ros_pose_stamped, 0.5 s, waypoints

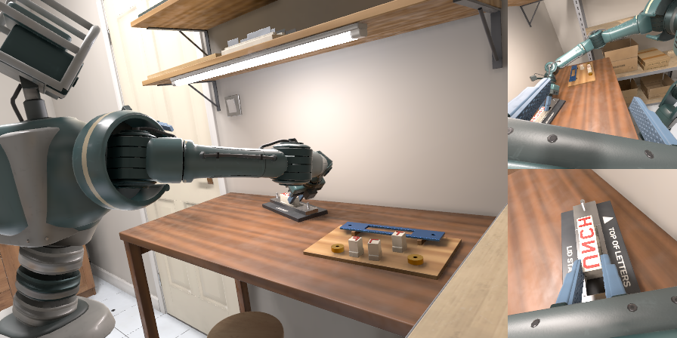R 662 -250 948, 45 64 -63, 81 -58 0, 24. L 445 104 1212, -23 -95 -20, -85 29 -43, 110. Base. Camera -405 -747 1266, 85 51 -17, 49 -86 -15
right_pose: {position: {x: 0.6621, y: -0.2496, z: 0.9485}, orientation: {x: -0.802, y: -0.412, z: -0.384, w: 0.199}}
right_gripper: {position: 0.0244}
left_pose: {position: {x: 0.4446, y: 0.1039, z: 1.2125}, orientation: {x: 0.330, y: -0.699, z: 0.495, w: 0.396}}
left_gripper: {position: 0.1100}
base: {forward: 0.0000, left: 0.0000, turn_left: 0.000}

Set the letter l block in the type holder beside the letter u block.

right_pose: {position: {x: 0.6616, y: -0.2504, z: 0.9598}, orientation: {x: -0.805, y: -0.410, z: -0.381, w: 0.198}}
right_gripper: {position: 0.0308}
